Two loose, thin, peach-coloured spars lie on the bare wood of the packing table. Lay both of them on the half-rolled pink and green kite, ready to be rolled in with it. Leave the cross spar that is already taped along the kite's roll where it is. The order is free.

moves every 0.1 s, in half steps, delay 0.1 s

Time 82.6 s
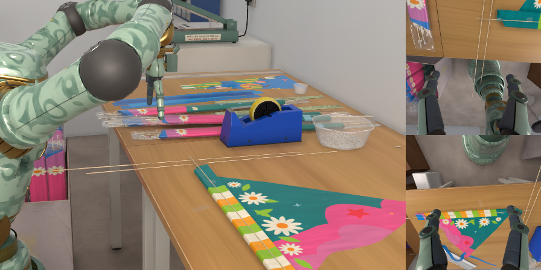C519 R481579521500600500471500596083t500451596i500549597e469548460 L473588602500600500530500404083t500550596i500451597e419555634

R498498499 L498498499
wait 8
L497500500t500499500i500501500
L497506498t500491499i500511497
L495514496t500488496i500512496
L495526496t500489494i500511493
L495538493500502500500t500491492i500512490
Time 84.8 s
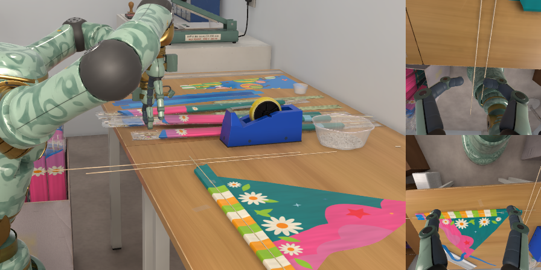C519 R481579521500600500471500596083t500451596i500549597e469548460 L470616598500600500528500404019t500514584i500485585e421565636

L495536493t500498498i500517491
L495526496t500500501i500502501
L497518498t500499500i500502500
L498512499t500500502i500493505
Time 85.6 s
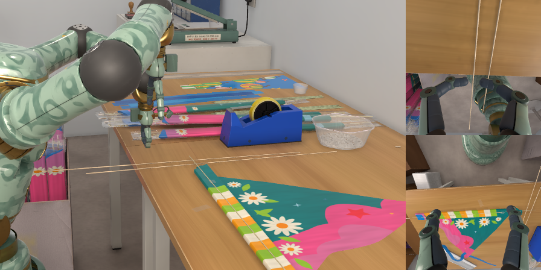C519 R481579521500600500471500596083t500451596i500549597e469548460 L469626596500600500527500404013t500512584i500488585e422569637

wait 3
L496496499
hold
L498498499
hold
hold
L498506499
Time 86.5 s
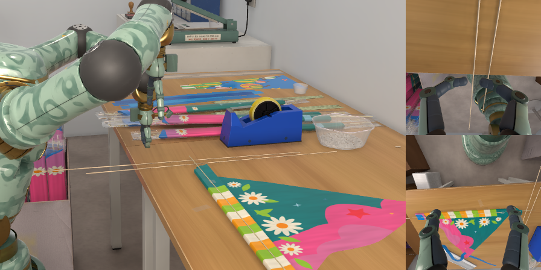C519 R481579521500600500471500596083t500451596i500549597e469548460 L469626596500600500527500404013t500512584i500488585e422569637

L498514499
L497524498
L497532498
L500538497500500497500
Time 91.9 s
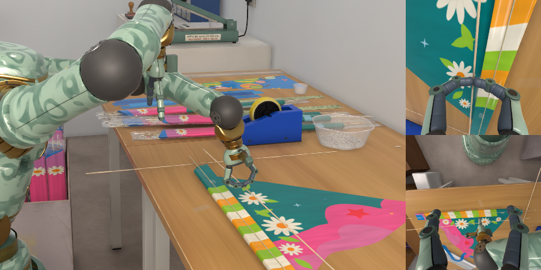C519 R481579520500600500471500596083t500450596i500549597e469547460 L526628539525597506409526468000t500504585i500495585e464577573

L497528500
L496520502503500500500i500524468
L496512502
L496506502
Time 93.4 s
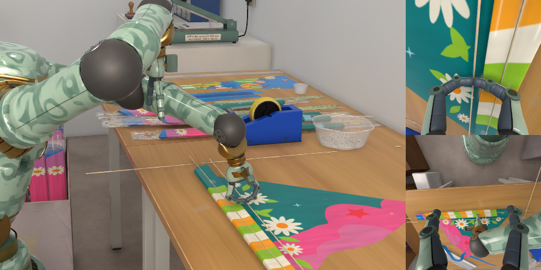C519 R481579520500600500471500596083t500450596i500549597e469547460 L527635538525596509408526471000t500504585i500495585e464583568

L500496503t500499500i500501500
L500496503t500502500i500498500
L500494503t500504500i500496500
L499488504t500508500i500492500
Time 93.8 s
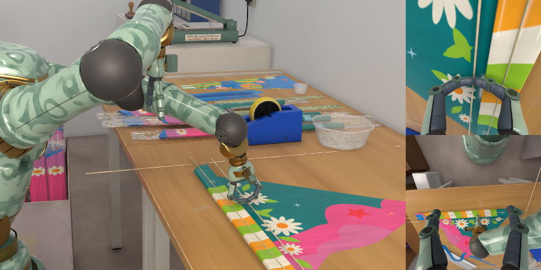C519 R481579520500600500471500596083t500450596i500549597e469547460 L528635538525596509408526471000t500505585i500495586e463583567

L496484505500498500500t500506500i500493500
L489476507500496500500
L483470512497490500500i500498499
L473470524496480502500
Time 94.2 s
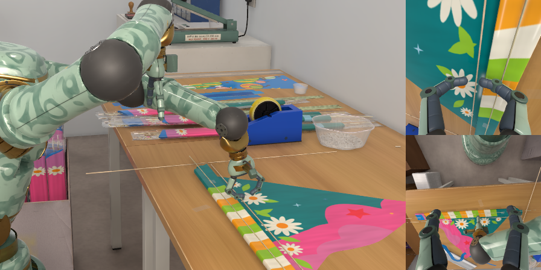C519 R481579520500600500471500596083t500450596i500549597e469547460 L528631539525597509408526469013t500512585i500488585e464581568

L459474536495468503500e500468564
L446482549492456504500e493464579
L435488559492448504500
L431492560491446505500
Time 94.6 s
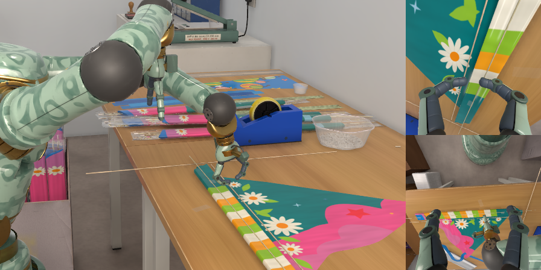C519 R481579521500600500471500596083t500450596i500549597e469547460 L517626549519598511422522441013t500512585i500488585e462572587

L431496560491444505500
L433496562489444504500
L432494563489444504500e466482575
L432494563491444505500
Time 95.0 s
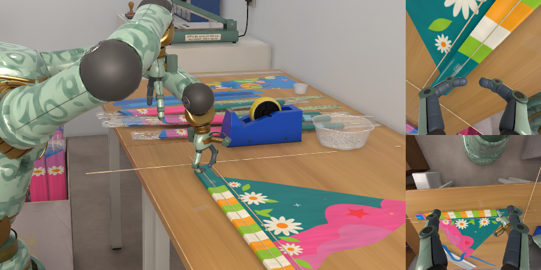C519 R481579520500600500471500596083t500450596i500549597e469548460 L505626561513599509448515416013t500512585i500488585e458570600

L432494563491444505500
L433494562491444505500
L433494562491444505500
L433496562491444505500
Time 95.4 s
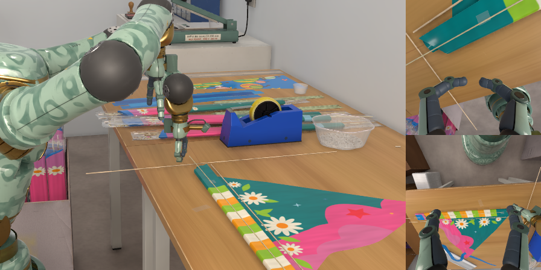C519 R481579521500600500471500596083t500450596i500549597e469548460 L490625574505600506486507401013t500512585i500488585e449567616

L434496560492446504500
L443498552492454504500
L454502542495466503500e450502537
L468506528496478502500e467502522
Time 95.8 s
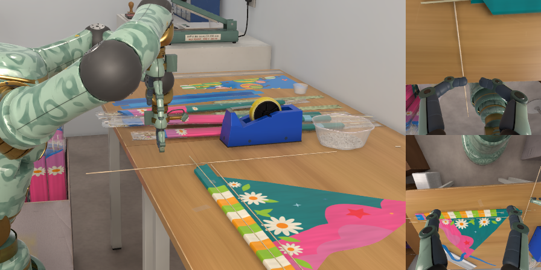C519 R481579521500600500471500596083t500450596i500549597e469548460 L478625586501600501522500403013t500512585i500488585e435568629

L479506517499488502500
L488506508
L495504503
hold
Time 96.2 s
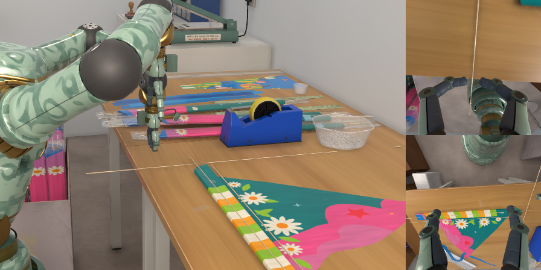C519 R481579521500600500471500596083t500450596i500549597e469547460 L474626590500600500530500405013t500512585i500488585e430568633

hold
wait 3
L501498498
hold
L500500497
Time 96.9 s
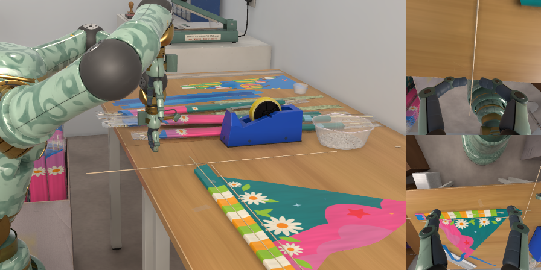C519 R481579521500600500471500596083t500450596i500549597e469547460 L474626590500600500530500405013t500512585i500488585e430568633

hold
hold
L497504500
L497512500
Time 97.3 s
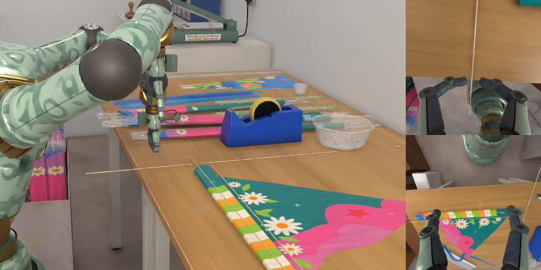C519 R481579521500600500471500596083t500450596i500549597e469547460 L474627590500600500530500405013t500512585i500488585e430568632

L497524500498498499500
L498532499
L498536499
L497536500
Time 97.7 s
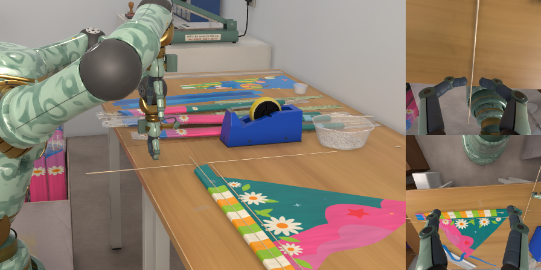C519 R481579521500600500471500596083t500450596i500549597e469547460 L474632590501600499531499405013t500512585i500488585e431571633

L497530500
L498520499
L498512499
hold
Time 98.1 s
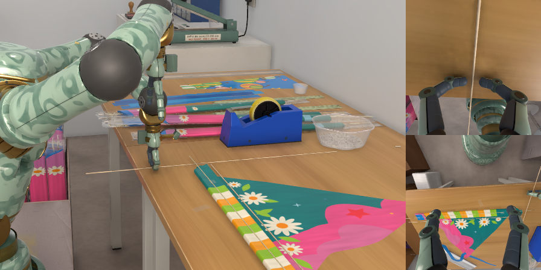C519 R481579521500600500471500596083t500450596i500549597e469547460 L474638590500600499531499405013t500512584i500488585e432574632

hold
L499502502t500495501i500504501
hold
Li500504501
Lt500497501i500504501
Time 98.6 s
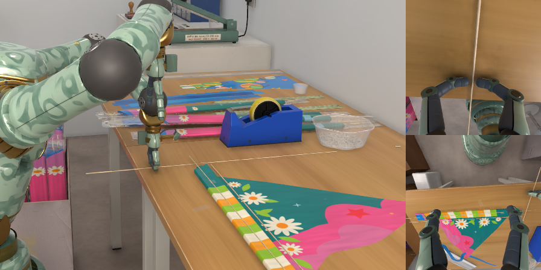C519 R481579521500600500471500596083t500450596i500549597e469547460 L474638590501600499531499405005t500507584i500491584e432574632

Li500504501
Lt500498501i500504501
Lt500497500i500504500
Li500504501
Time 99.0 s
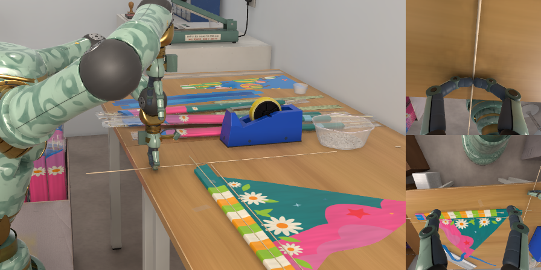C519 R481579521500600500471500596083t500450596i500549597e469547460 L474638590501600499531499405000t500505584i500495584e432574632

Lt500498498i500505497
Li500506497
Lt500497498
Li500506497
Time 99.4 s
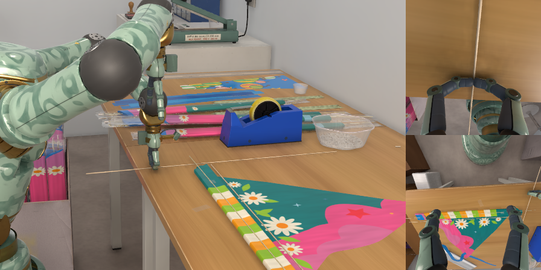C519 R481579521500600500471500596083t500450596i500549597e469547460 L474638590501600499531499405000t500505583i500495584e432574632

L496498502t500496498i500507497
L491494508500502500500i500508496
L485494516500504500500t500495497i500509495
L478494528500508500500t500494495i500510493
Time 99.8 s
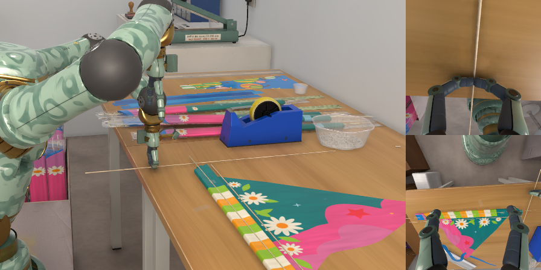C519 R481579521500600500471500596083t500450596i500549597e469547460 L473638591500600499530499405000t500505584i500496585e431574633

L473496537501510498500e466494517
L470498540501510498500t500492494i500511491
L470496538500510500500i500512491
L470492538500510500500t500491494i500513490
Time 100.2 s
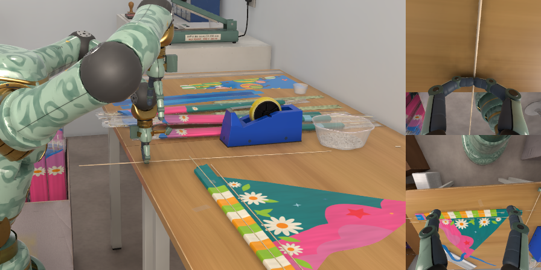C519 R481579521500600500471500596083t500450596i500549597e469548460 L468638599501600500523499403000t500505584i500496585e423573637

L473486534501510498500t500491493i500514489
L476472530501510498500
L480456522500510497500t500490492i500516487
L484448513501512496500
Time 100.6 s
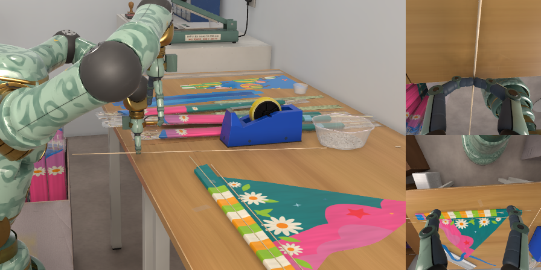C519 R481579521500600500471500596083t500450596i500549597e469548460 L463633606502600500516500401000t500505584i500496585e413574640

L491448505502514497500t500489491i500517485
L494458501501512498500
L496472499500510500500t500488489i500518483
L496484499
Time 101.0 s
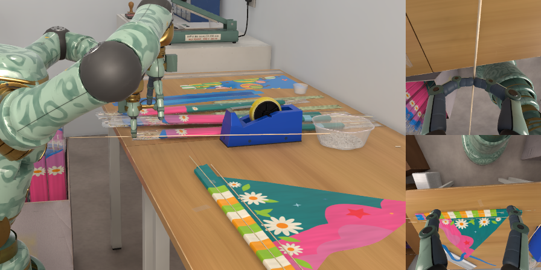C519 R481579521500600500471500596083t500450596i500549597e469548460 L461624607504600500507500400000t500505584i500496585e407572641

Lt500487488i500519481
hold
Lt500486487i500520479
hold
L505498494501504498500t500485486i500521477
L513496490501510498500
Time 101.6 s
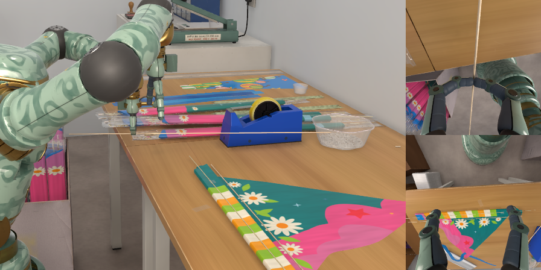C519 R481579521500600500471500596083t500450596i500549597e469548460 L461623607503600500505500400000t500505584i500496585e407571641

L524494483501516498500t500485485i500522475e536484490
L534494476501524498500e546482488
L542494470501532498500t500484484i500523473e555482482
L550492466503536500500
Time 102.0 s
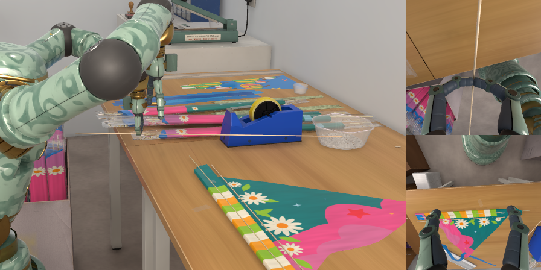C519 R481579521500600500471500596083t500450596i500549597e469547460 L466622604504600501493501400000t500505584i500495585e413569640

L553488466503536500500t500483483i500523471
L551488464501538498500
L551490464501538498500
L551492464501538498500
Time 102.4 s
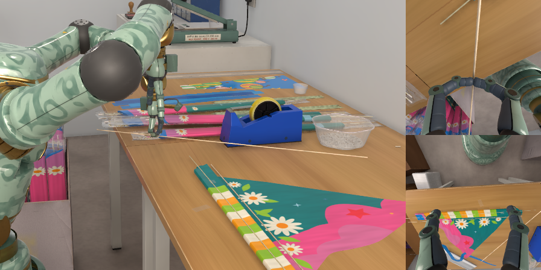C519 R481579521500600500471500596083t500450596i500549597e469548460 L479620596505600501463502407000t500504584i500495585e429566633

L553494463502536497500
L556498462502536497500
L560502461501538498500t500483482i500524470
L561506459501538498500
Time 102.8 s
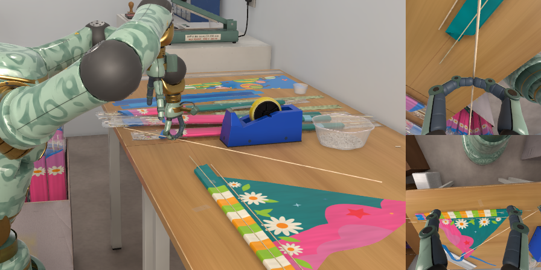C519 R481579521500600500471500596083t500450596i500549597e469548460 L489619589506600501442504418000t500504584i500495585e437566627

L562510457501538498500
L564512459501536498500e556510440
L564512459502536497500e550512437
L561510459502538497500
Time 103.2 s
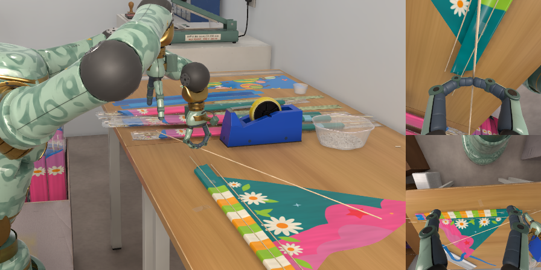C519 R481579521500600500471500596083t500450596i500549597e469548460 L503621580507600500422505438000t500504584i500495585e449568616

L560512461501536498500
L554516464501532498500
L544522471501526498500
L529530480503520500500
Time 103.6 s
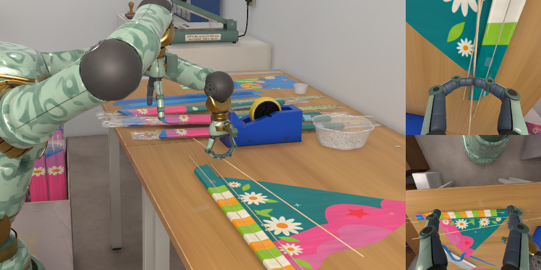C519 R481579521500600500471500596083t500450596i500549597e469547460 L516624571508600499408507460000t500504585i500495585e458573602

L516534490504512501500
L505534497504504501500
L500528500504500501500
L496520502
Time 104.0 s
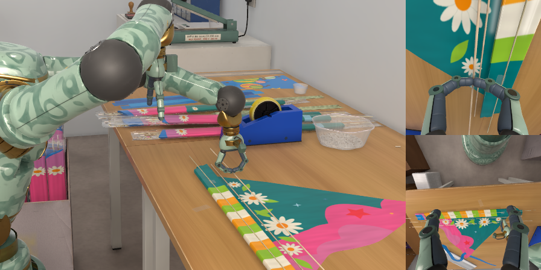C519 R481579520500600500471500596083t500450596i500549597e469547460 L521632568507600501405507470000t500504585i500495585e461578594

L496512502
L497506500
hold
hold
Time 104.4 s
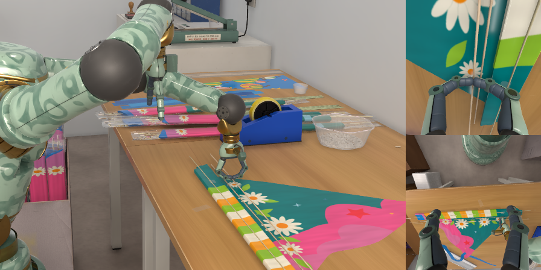C519 R481579520500600500471500596083t500450596i500549597e469547460 L521635568507600503405507470000t500504585i500495585e462580593

L496498502
Li500524469
Lt500487487i500521477
L499498502t500495496i500510494
L502498501t500501500i500499500
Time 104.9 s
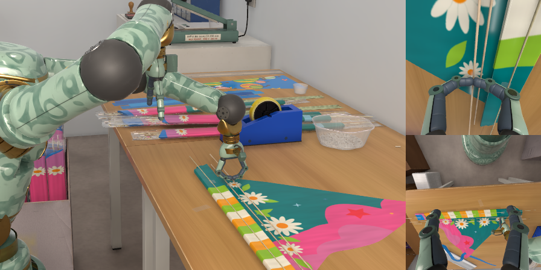C519 R481579520500600500471500596083t500450596i500549597e469547460 L521635568507600503405507469000t500504585i500495585e461580593

L502496501t500503500i500497500
L502494501t500505500i500494500
L500490503t500516500i500484500
L498484503t500522500i500478500
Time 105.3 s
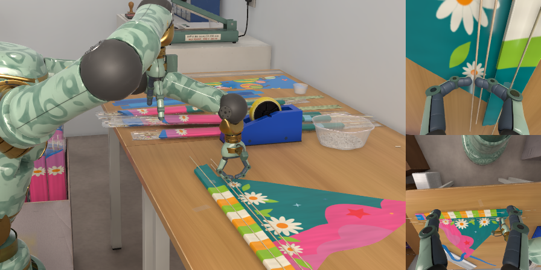C519 R481579520500600500471500596083t500450596i500549597e469547460 L522635568507600502405507469005t500508585i500492585e462580592

L490472503i500482500
L482462501
L468454502t500504500e488462531
L451450504500500503500
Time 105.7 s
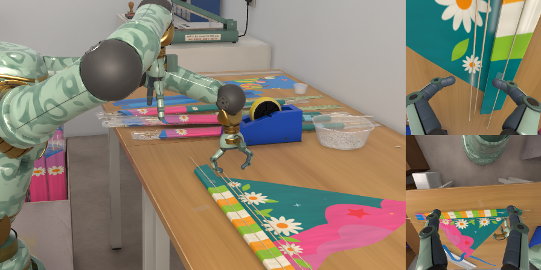C519 R481579520500600500471500596083t500450596i500549597e469547460 L519627568507600503405507470045t500529585i500473585e460575596

L435448504499500504500
L425448504496500505500
L419450505496500505500
L419452505498500506500
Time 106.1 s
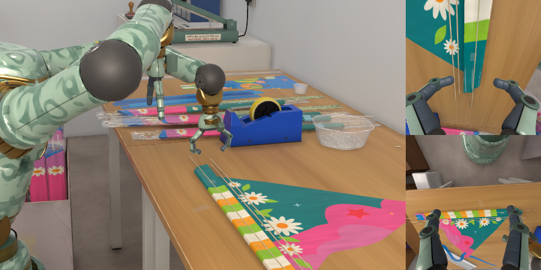C519 R481579521500600500471500596083t500450596i500549597e469548460 L504617569503600501405504469046t500529585i500472585e453566609

L426456503
L436462503498500503500
L455472502
L470482502500500503500e489486507
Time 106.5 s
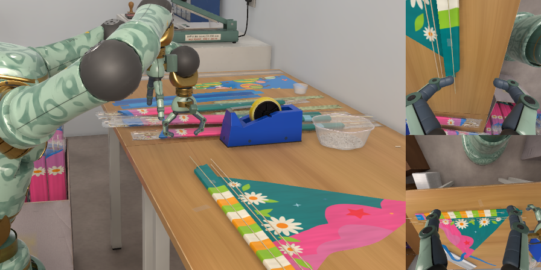C519 R481579521500600500471500596083t500450596i500549597e469548460 L492609570502600500405501469046t500529585i500472585e448562615

L486490502
hold
hold
L498500499
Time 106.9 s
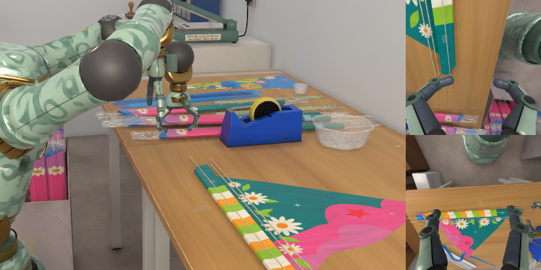C519 R481579521500600500471500596083t500450596i500549597e469548460 L490608570500600500405500469046t500529585i500472585e446560616

hold
hold
hold
hold
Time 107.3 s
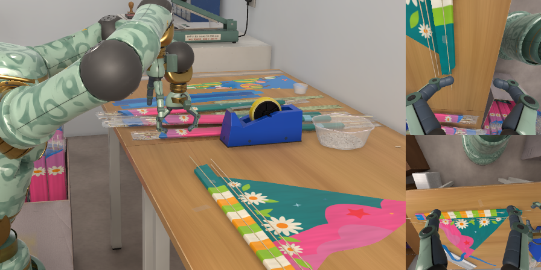C519 R481579521500600500471500596083t500450596i500549597e469548460 L490608570500600500405500469046t500529585i500472585e446560616

L497498500
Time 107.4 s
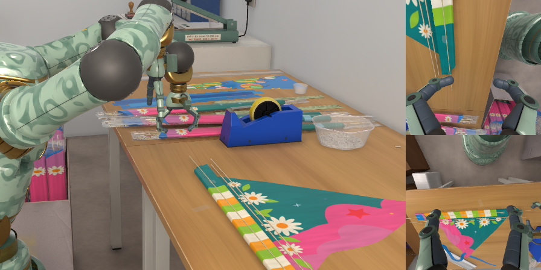C519 R481579521500600500471500596083t500450596i500549597e469548460 L490608570500600500405500469046t500529585i500472585e446560616

done
